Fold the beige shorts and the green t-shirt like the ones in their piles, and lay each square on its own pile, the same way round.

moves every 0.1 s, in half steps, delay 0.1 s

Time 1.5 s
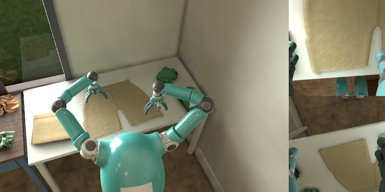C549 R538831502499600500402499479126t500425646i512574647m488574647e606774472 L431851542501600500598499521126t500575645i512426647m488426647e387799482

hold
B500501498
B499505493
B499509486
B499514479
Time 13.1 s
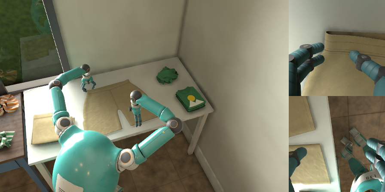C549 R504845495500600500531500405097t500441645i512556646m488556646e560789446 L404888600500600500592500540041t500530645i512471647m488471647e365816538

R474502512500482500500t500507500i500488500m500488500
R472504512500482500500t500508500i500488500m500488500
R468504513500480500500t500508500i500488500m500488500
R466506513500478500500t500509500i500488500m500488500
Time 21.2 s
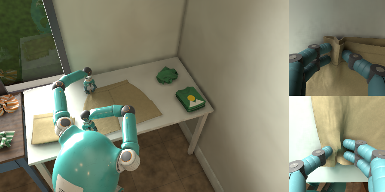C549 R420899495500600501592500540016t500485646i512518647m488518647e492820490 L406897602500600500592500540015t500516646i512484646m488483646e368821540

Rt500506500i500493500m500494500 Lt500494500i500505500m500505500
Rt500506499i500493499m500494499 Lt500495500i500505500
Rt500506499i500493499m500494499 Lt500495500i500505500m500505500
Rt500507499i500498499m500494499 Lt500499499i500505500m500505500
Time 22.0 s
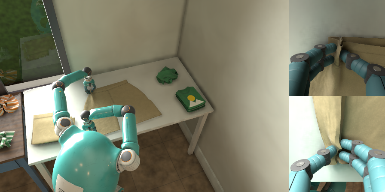C549 R420898494499600501591500540004t500491646i512514647m488510648e493820490 L406897601500600500591500540005t500513646i512492647m488488646e368821540

Rt500519491i500486494m500487494 Lt500488495i500509496m500510497
Rt500528484i500479490m500480489 Lt500478489i500517492m500518493
Rt500528482i500478489m500478488 Lt500472483i500522488m500523489
hold
R500504500 Lm500520490
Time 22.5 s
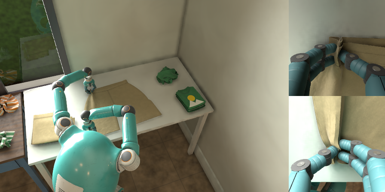C549 R420899494499600501592500540000t500494645i512511646m488509647e493820490 L406897602500600500592500540001t500510645i512492647m488491646e368821540

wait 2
R502496500i500479490 L500506500
R504488501 L500502500
R504482501 L502498502
R506478501 L502494502
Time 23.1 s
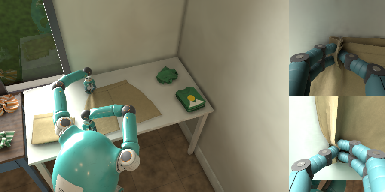C549 R420897495499600500592501540000t500495645i512509645m488508646e493820490 L406897601500600500592500540001t500510645i512492646m488491646e368821540

R508472503 L504490503t500474485
R510468504 L504488503500500498500
R512462504 L506486503
R514458504498502498500 L505482505
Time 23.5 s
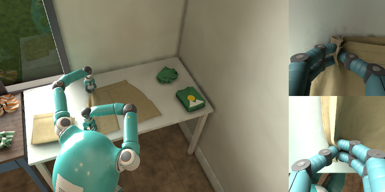C549 R422891495499600500591500540000t500495645i512508645m488508646e495816490 L407895602500600500592500540000t500510645i512492646m488492646e368820540

R517454505 L507480505
R521452507 L508480503498502500500
R525450510 L510480504
R529448511 L511478506500500500500
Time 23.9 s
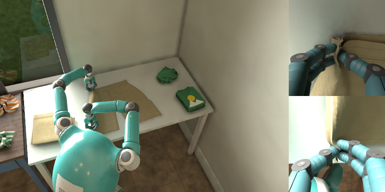C549 R426880497500600500592500539000t500495645i512508645m488508646e499811489 L408890603501600499592500540000t500510645i512493646m488492646e370819540

R533446511 L511476506
R536446514 L511476506
R538450516 L511478506e517486505
R538452516 L513478506
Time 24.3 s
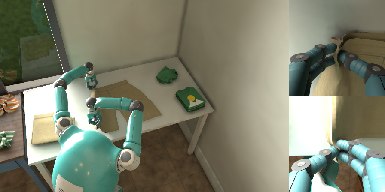C549 R433869500500600500592500539000t500495645i512508645m488508646e506805487 L411885604501600500592500540000t500510645i512493646m488492646e372818541

R540454516 L513478506
R540458516 L513482506
R538464516 L511484506
R534468514 L511486506
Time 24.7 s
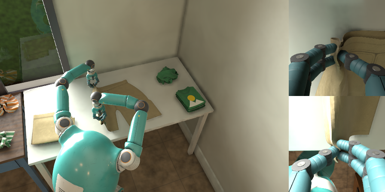C549 R442859504500600500592500539000t500495645i512508645m488508646e513801485 L414881605501600499592500540000t500510645i512493646m488492646e375815541

R530472513 L509486506
R526478512 L507488505
R523482510 L507492505
R521486507 L508494503
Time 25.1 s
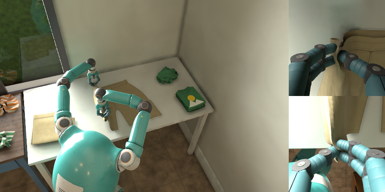C549 R448854507500600500592500539000t500495645i512508645m488508646e519799483 L416878606501600499592500540000t500510645i512493646m488492646e378815542

R519488507 L506494503
R515490506e509490493 L504494503
R508494503
hold
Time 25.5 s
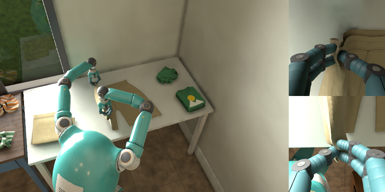C549 R452851508500600500592500539000t500495645i512508645m488508646e521798481 L417877607501600499592500540000t500510645i512493646m488492646e380814542

R500500500
hold
hold
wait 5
B504497499
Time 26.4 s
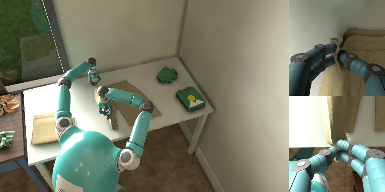C549 R452851508501600500592500539000t500495645i512508645m488508646e521797481 L417877607501600499592500540000t500510645i512493646m488492646e380814542

B512491499
B521483500
B530476501
B536471501
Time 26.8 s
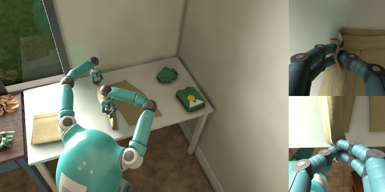C549 R459851511501600500592499539000t500495645i512508645m488508646e527797483 L424877610501600500592499540000t500510645i512493646m488492646e385814544

B540469500
B540468500
B538469501
B534473501
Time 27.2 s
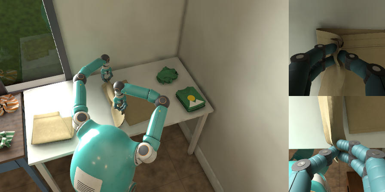C549 R479851521500600500592500539000t500495645i512508645m488508646e546797492 L444877619501600499592500540000t500510645i512493646m488492646e404814553

B528479500
B519486500
B509493500
hold
